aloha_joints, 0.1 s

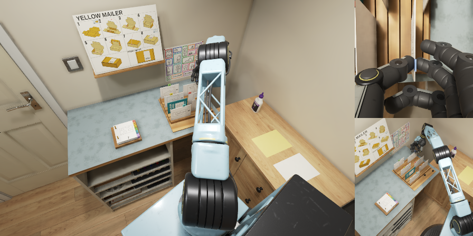R joints 45 68 -15 48 37 79 -44, 696 -596 139, 20 39 -90, 93 -35 5, 0, tips 0 -9 174, 30 19 178, 0 10 175, -30 -25 119. Torso joints 617. Camera 1 154 906, 51 -41 -76, -63 -78 0
[0.782, 1.190, -0.253, 0.838, 0.652, 1.386, -0.763, 0.00, 0.000, -0.009, 0.174, 0.030, 0.019, 0.178, 0.000, 0.010, 0.175, -0.030, -0.025, 0.119, 0.617]

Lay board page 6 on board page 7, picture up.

[0.782, 1.185, -0.253, 0.836, 0.651, 1.393, -0.760, 0.00, 0.000, 0.006, 0.167, 0.030, 0.018, 0.178, 0.000, -0.011, 0.164, -0.030, -0.025, 0.119, 0.617]
